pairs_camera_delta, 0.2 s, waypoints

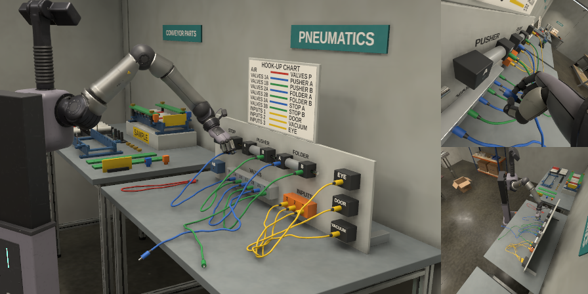R 37 27 1893, 30 88 37, 47 20 -86, 2, tips 15 28 91, 16 48 92, 6 38 53, -8 36 47. Base. Camera 1488, 1 -97 -23

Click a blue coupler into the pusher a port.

position x=+1 y=+0 z=+1 grip=-2 thumb thumb_x=+3 thumb_y=+24 thumb_z=-17 index index_x=+5 index_y=-23 index_z=-19 middle middle_x=+0 middle_y=+0 middle_z=+1 ring ring_x=+0 ring_y=-1 ring_z=+1 | base forward=+0 left=+0 turn_left=+0.0
